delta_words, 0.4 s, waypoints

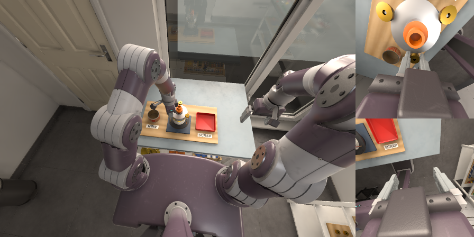R 339 515 284, 0 100 0, 99 0 -12, 94. L -47 684 423, 0 100 1, 26 1 -97, 24. Base. Head 7 60. Camera 878, 0 87 49, 100 0 0

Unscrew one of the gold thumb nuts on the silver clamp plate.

R right 0 tipaway 0 L right 0 ccw 56 tipright 1 close 24 B500500500
